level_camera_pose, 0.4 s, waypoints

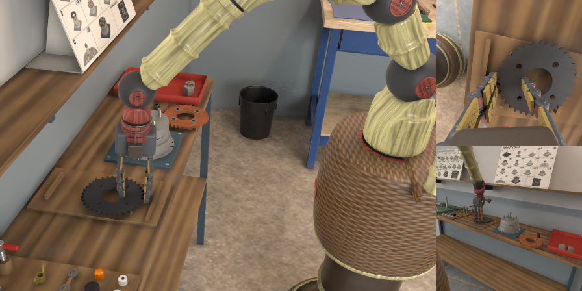R -164 763 963, -6 100 0, -99 -6 -11, 45. Base. Camera 800, 3 54 84, 100 -6 0
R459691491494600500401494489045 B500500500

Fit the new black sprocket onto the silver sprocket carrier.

R462663507495600500400495498035
